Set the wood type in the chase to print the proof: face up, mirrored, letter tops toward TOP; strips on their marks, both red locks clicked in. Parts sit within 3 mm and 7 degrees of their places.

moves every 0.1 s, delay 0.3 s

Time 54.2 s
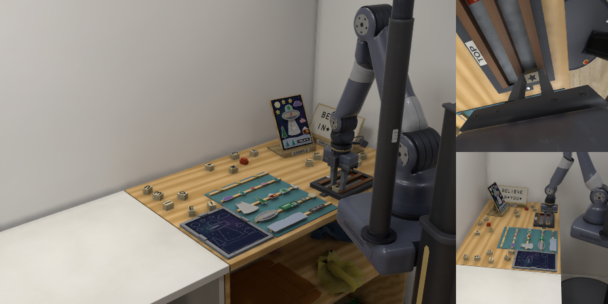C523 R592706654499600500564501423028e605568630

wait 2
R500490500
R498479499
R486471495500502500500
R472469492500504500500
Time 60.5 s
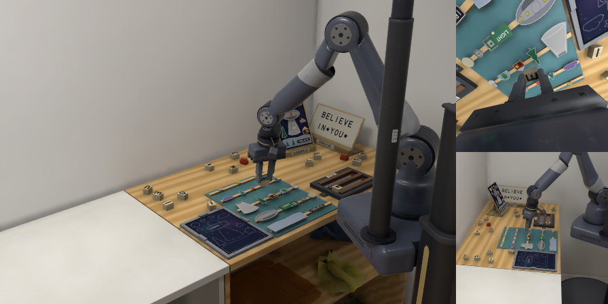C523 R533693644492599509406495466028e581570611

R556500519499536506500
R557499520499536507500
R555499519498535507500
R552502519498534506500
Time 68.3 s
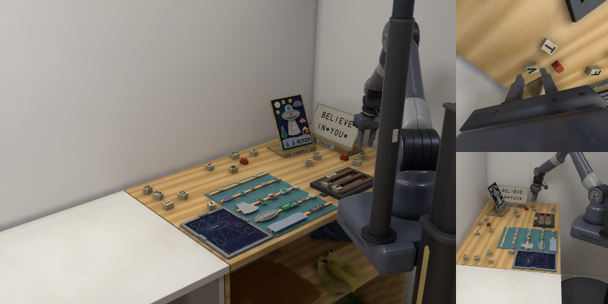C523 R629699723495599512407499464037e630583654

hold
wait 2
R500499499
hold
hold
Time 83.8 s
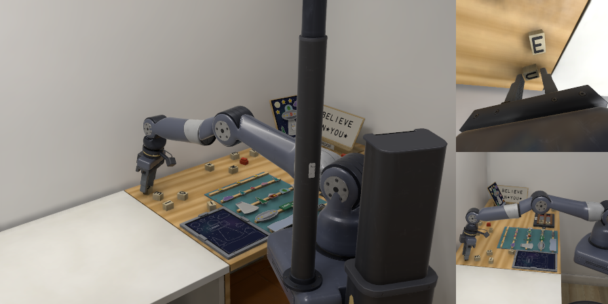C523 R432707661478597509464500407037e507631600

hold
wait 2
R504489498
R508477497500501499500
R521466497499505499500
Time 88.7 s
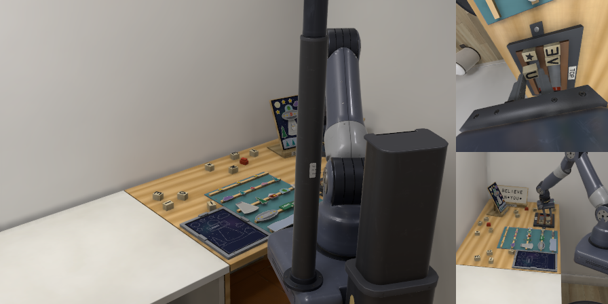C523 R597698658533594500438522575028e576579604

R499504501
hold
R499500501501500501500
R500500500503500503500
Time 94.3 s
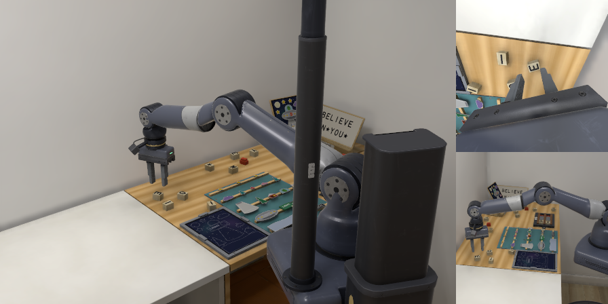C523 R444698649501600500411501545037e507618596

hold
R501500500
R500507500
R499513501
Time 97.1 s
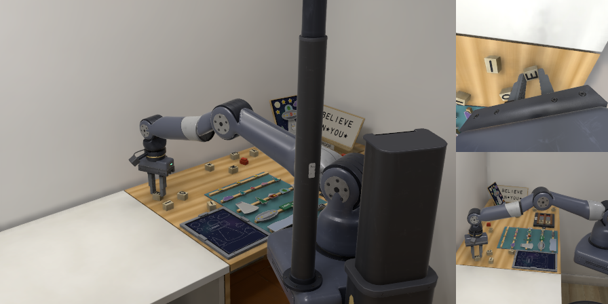C523 R444707650500600500411500545028e506625597

R529463503501502501500
R545473506501504501500
R556490507501505501500
R560498507502505501500
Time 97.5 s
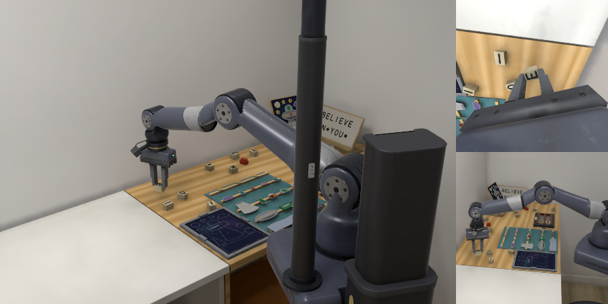C523 R447697650499600501411499546028e508617597

R562499507502505502500
R561499506502504502500
R562499507502504501500
R562499507502505501500
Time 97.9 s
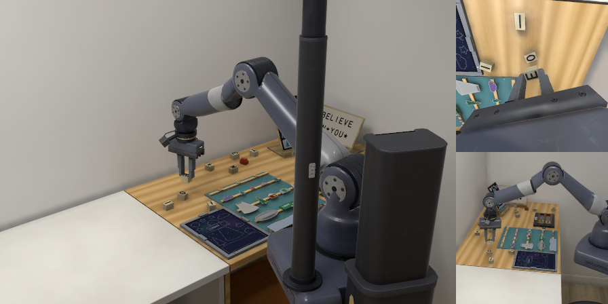C523 R471693653497600504415496552028e521596596

R560499507502505501500
R560499507502505502500
R561499508501505502500
R561499508501505502500
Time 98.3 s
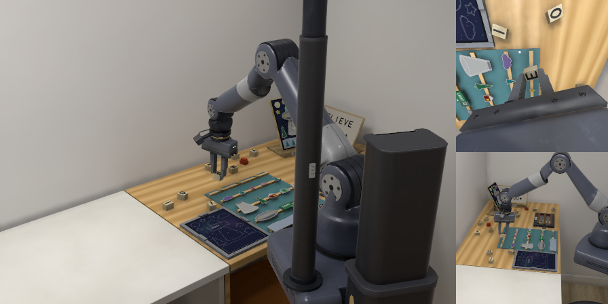C523 R497693656495600507418492557028e535584597

R561499508502505502500
R560499507502504502500
R561499507502504501500
R560499507501505501500
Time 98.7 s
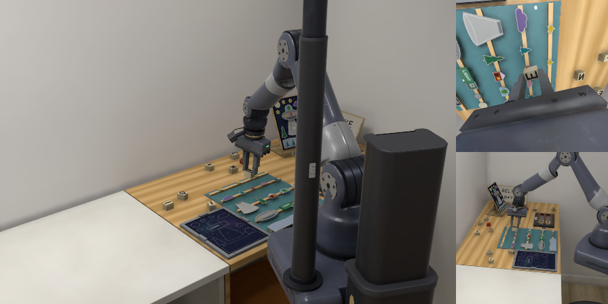C523 R523693660492599509423488563028e549578597

R560499507501505502500
R559499507502505502500
R559499507502505502500
R559499508502504502500
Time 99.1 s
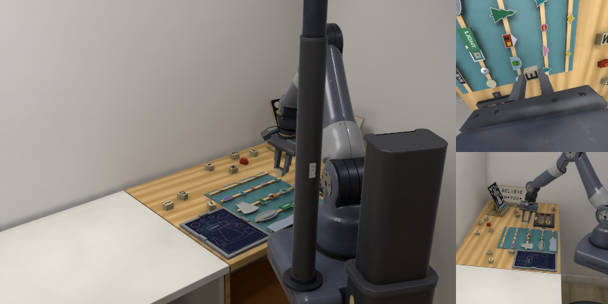C523 R549693663490599512428484568028e563575598

R560500508501504502500
R558502507501505502500
R553504507501505502500
R536509506501503501500
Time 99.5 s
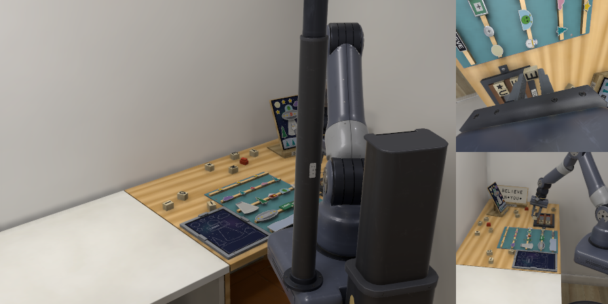C523 R575693666487598515433480572028e576574599

R516514504
R504511502
R501503501
hold
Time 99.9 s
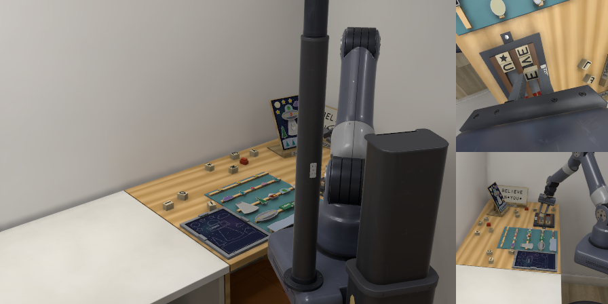C523 R594696669485597517438477575028e588578601

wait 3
R499500499
R498500499
hold
hold
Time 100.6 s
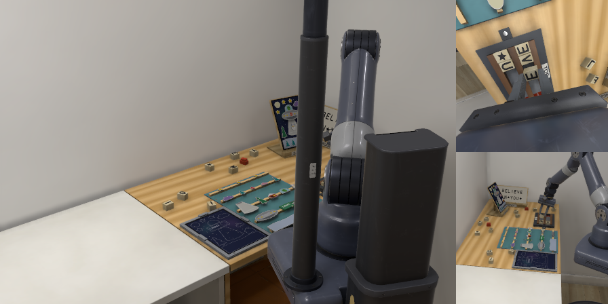C523 R594698669486597517438478575028e589580603

hold
R501505500500500501500
R502509500499500502500
R502510499
R501507499
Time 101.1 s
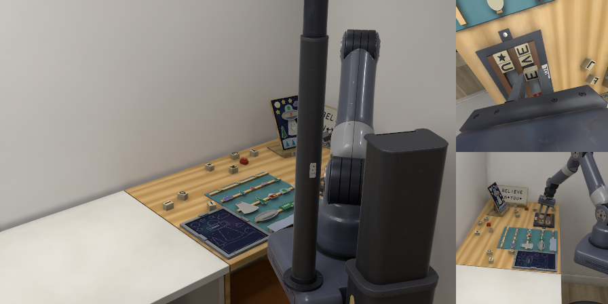C523 R594698669486597517438478575028e589580603

R501504498
R502500497499500500500
R502499497498500499500
R500500499497500498500
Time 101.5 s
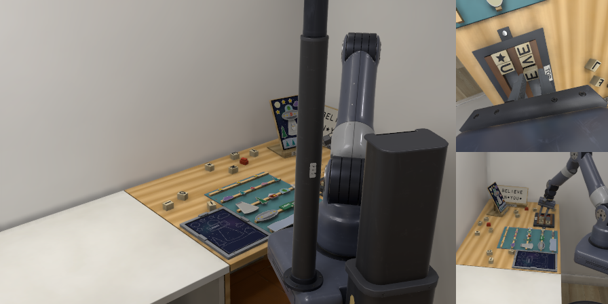C523 R594702670484597516438477575028e590582605

R498503500494499495500
R498505500490499492500
R497507499489500491500
R496508498491500492500
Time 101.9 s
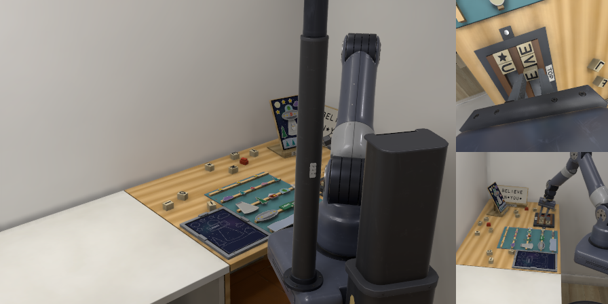C523 R595702669485598514438480576028e590583606

R497508498495500495500
R498505499
R499502499
R500500499
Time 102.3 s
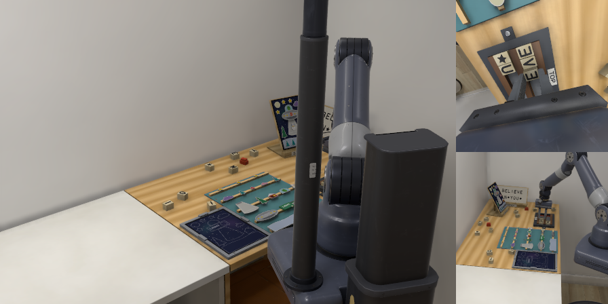C523 R594705669497600500436498577028e585587610

hold
hold
hold
R500499499
hold
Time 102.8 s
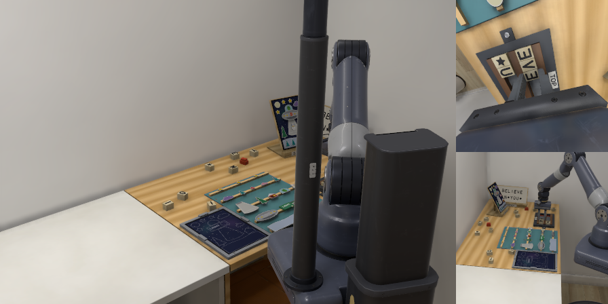C523 R593706669498600498436500577028e585588611

hold
R500499499500500500510
R500499499500500501509
hold
R500499500500500500500
hold
R500499499
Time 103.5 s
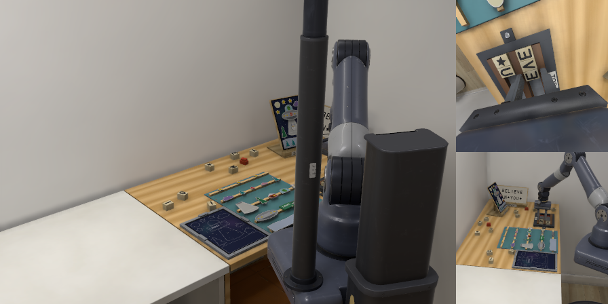C523 R593706669498600498436500577037e585588611

hold
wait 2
R501487500
R501474500
R501467500
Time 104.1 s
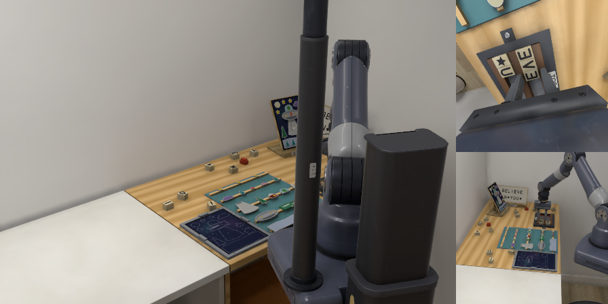C523 R593706669498600498436500577037e585588611

R500471499
R500482499
hold
hold
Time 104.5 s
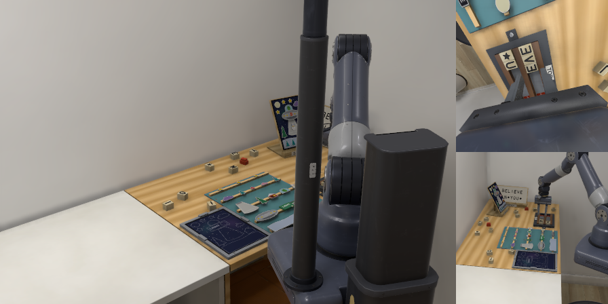C523 R593696669498600499436500577037e584583607

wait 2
B500499501
B501494508
B504486522
B507476538
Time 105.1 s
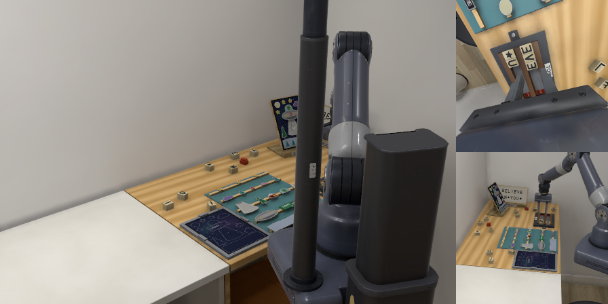C523 R593693669498600498436500577037e584581605

B509467550
B511461560
B512456568
B513455571
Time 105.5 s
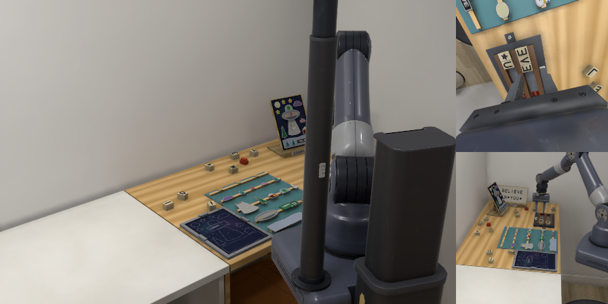C523 R589693672498600498431500573037e584581608

B513455570
B512459565
B510464556
R500499499 B508471546
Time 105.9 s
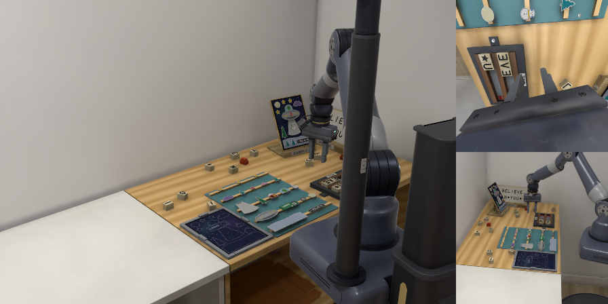C523 R577693682498600498419500558037e584581618

B505480531
B503490516
hold
hold
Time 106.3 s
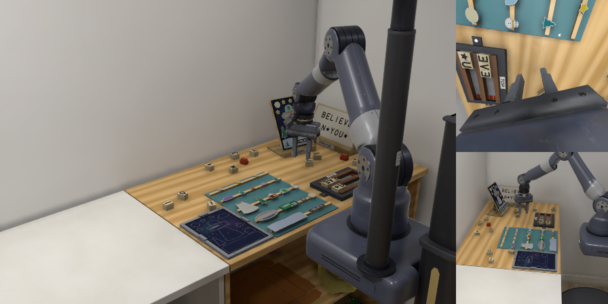C523 R565693688499600497410500543037e583581626

hold
hold
R493499494500502500500
R484499486500505500500
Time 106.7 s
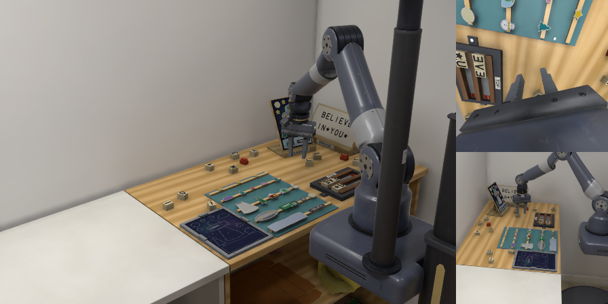C523 R562693688499600498409500541037e582581627

R471499476500509500500
R461500469500512499500
R455500464500514499500
R455499463501514500500
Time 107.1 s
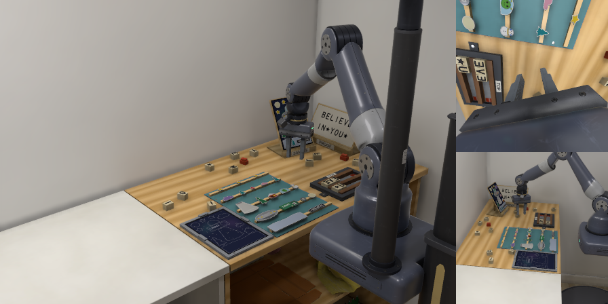C523 R559693686499600497410500544037e581580626

R455499463501514500500
R454500462500515500500
R455500464500515500500
R455499463500514500500
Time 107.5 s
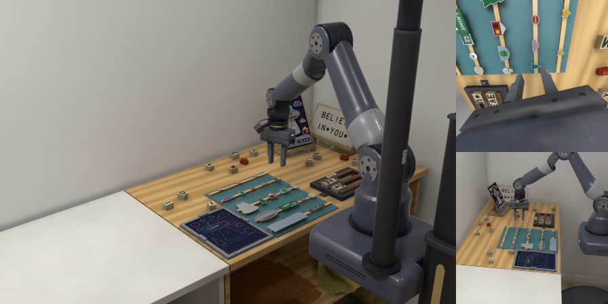C523 R541693672499600499420500560037e571577618

R455499464500514500500
R455500464500514500500
R455500464500515500500
R454501464500515500500
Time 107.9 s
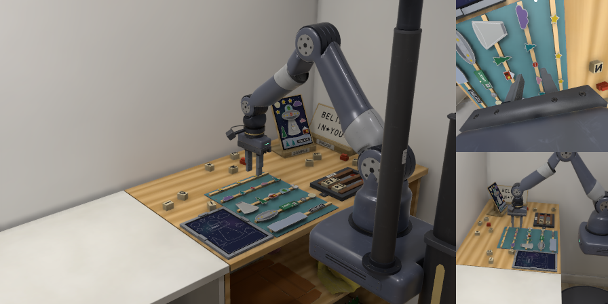C523 R520693656500600499435500576037e561577610

R458504466500514500500
R464508470500512500500
R476514480500508501500
R490517492
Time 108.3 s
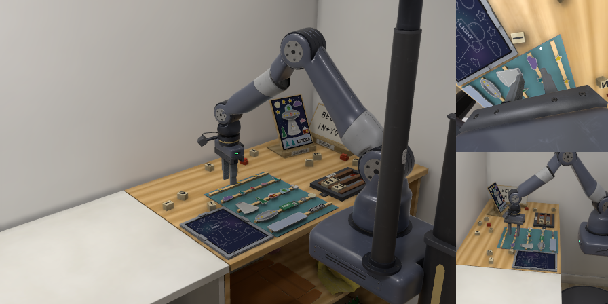C523 R500693641500600500454500589037e551579602

R499511499
hold
hold
R501499500
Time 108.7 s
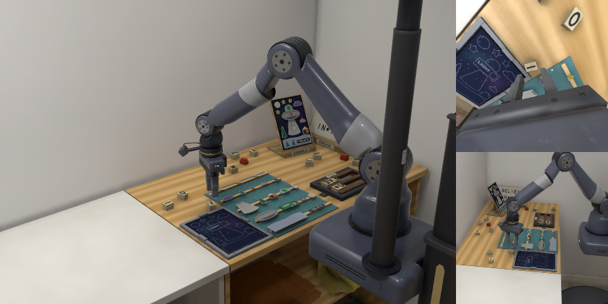C523 R489699632500600500464500593037e543584599

R501501500
R500507499500502500500
R499514499
R499517499500502500500
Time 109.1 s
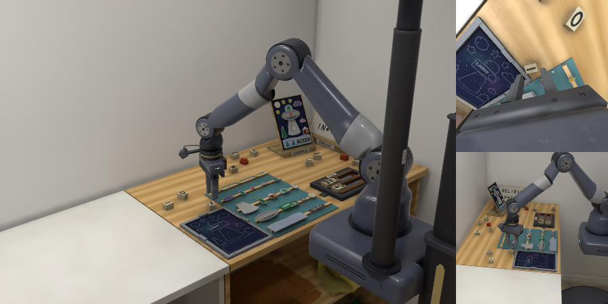C523 R489700632500600500464500593037e543585600

R500515499
R501509499
hold
hold
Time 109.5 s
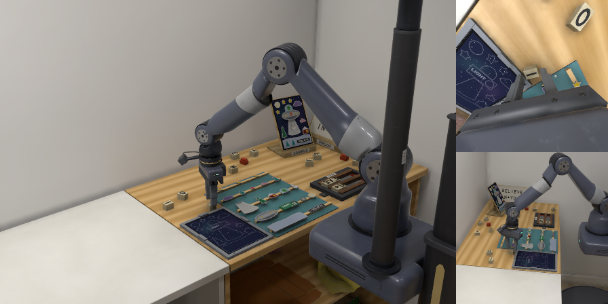C523 R488706632500600500467500594037e540588601

hold
hold
R501499500500500500483
hold
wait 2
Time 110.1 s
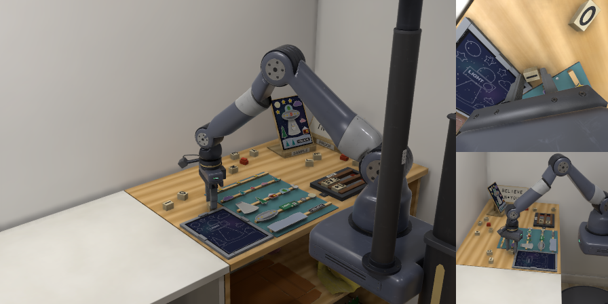C523 R488708631500600500467500594037e539589601

hold
hold
R501488500
R504476501
R516466505501498501500
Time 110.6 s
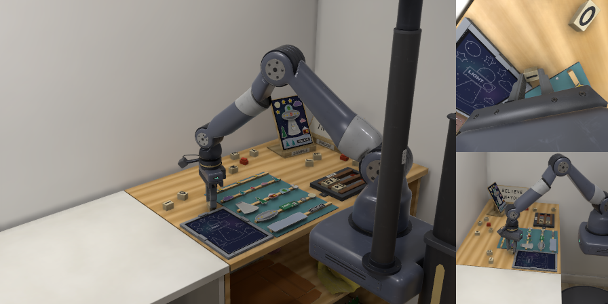C523 R488708631500600500467500594028e539589601

R530465511502497501500
R545476516502496501500
R554491520502495502500
R560498522503495502500
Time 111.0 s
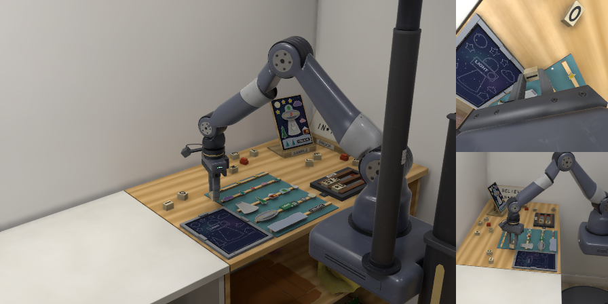C523 R492697633499600501465499594028e544584599

R560499521503495502500
R560500522503495502500
R560500522503495501500
R560499522503495501500
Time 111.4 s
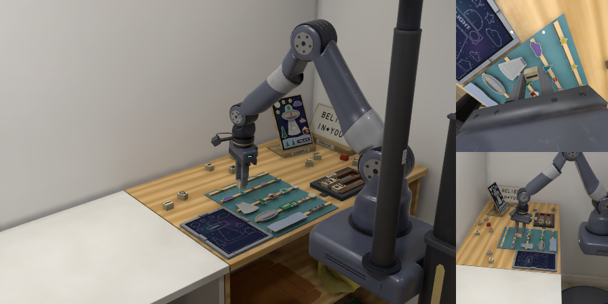C523 R518693642495600505458494590028e562571602

R559499522504495501500
R559499522504495501500
R558500521503494501500
R558500522503494502500
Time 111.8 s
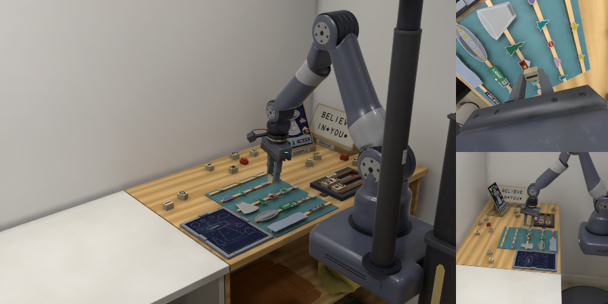C523 R541693651493599508452489587028e572568604

R559500522503495501500
R559499522504495501500
R558499521504495501500
R558501521504495501500
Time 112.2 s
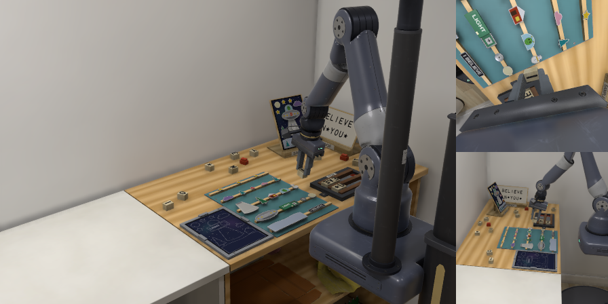C523 R567693660489599512445484582028e586566608

R551504520503495501500
R534510516502496500500
R516515510
R505511505
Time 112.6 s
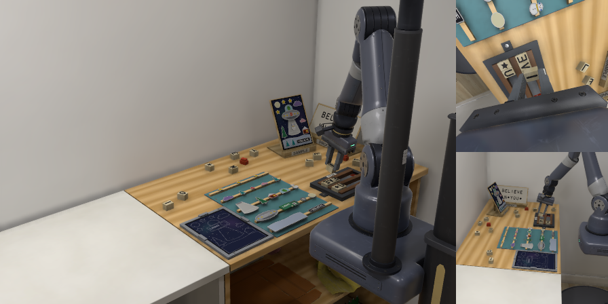C523 R592694669486598516440478577028e599566611

R501504501
hold
hold
hold
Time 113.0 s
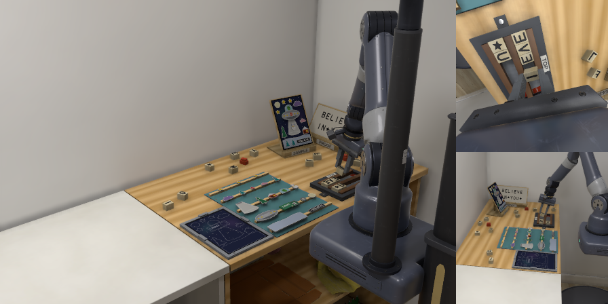C523 R599698673486597517438478575028e604570617

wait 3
R498506499500500501500
R497511499500499502500
R498511499500499502500
R500507500
R501504498
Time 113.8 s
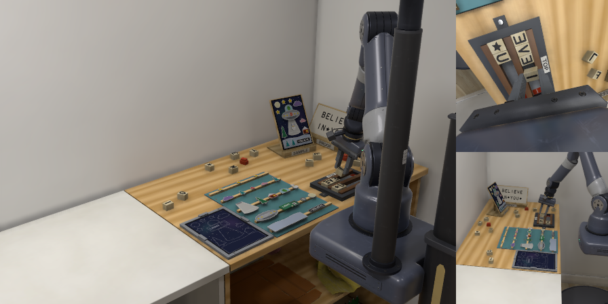C523 R598700673485597517438477575028e604571618

R502501498
R502500498499500499500
R501500499497500498500
R498502500493500495500
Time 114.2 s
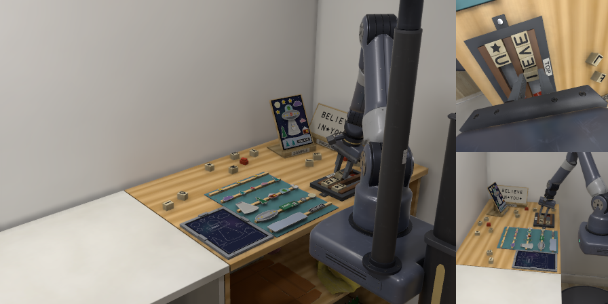C523 R598703672483597517438476575028e605573621

R497504500490500492500
R497505500490500491500
R497505500491500492500
R498505499495500495500
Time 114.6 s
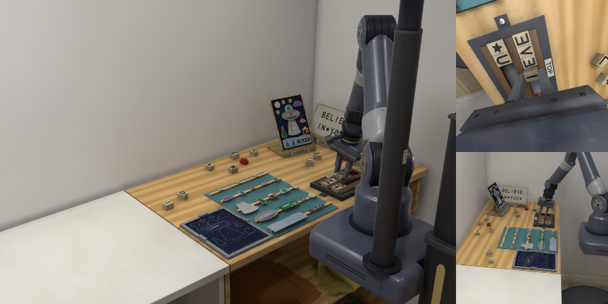C523 R598704672488599510437485576028e604573622

R499506499
hold
hold
hold
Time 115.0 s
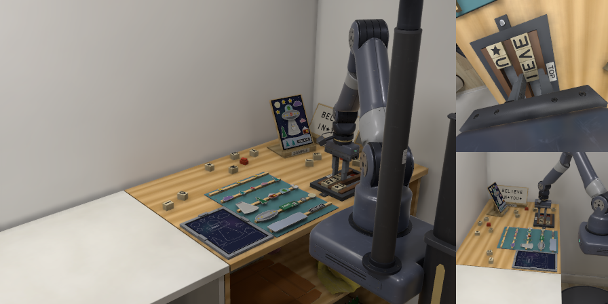C523 R597706672498600500436499577028e599577626

hold
R500500499
R500499499
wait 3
R500499499500500500510
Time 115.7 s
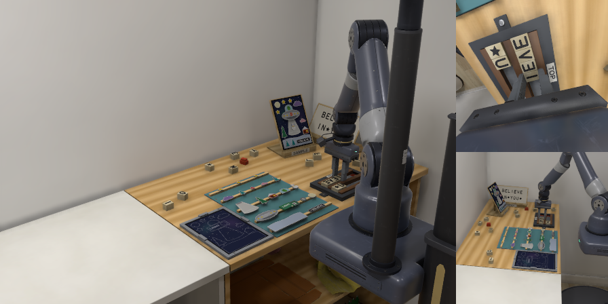C523 R597706672498600500436499577028e599577626

R500499499500500500509
hold
R500500500
hold
hold
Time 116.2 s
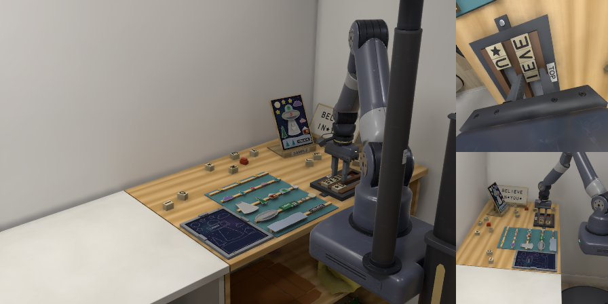C523 R597706672498600500436499577037e599577626

hold
R500490500
R498479499
R486470497500499500500
R471468494500497500500
R456479492500496500500
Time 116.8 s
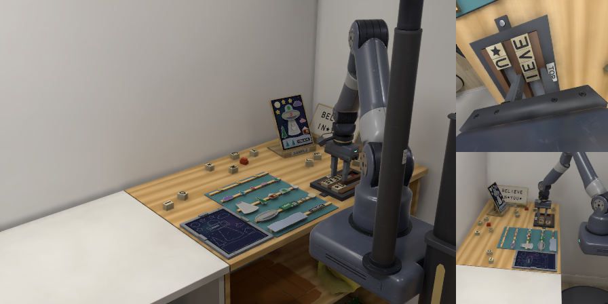C523 R596705672498600500436499577037e599576625

R446492490500495500500
R443499489500495500500
R442500489500495500500
R443500489500495500500
